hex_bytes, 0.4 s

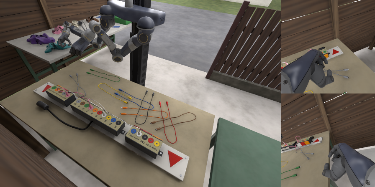R -640 561 1151, 57 57 -59, -71 0 -70, 11, tips 18 28 107, 18 66 108, 6 44 74, -9 40 66, -21 39 59. L -434 479 874, -38 91 17, 51 5 86, 11, tips 18 -28 106, 17 -66 108, 7 -43 74, -10 -40 66, -21 -39 59. Base. Camera 1482, 4 70 72, 100 -6 0

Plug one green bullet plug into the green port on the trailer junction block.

800800800800800800E0E80080080080080080080080080080080080080080080077A941AB647997A61DE04800800800800800800800800800800800800800800800800800800
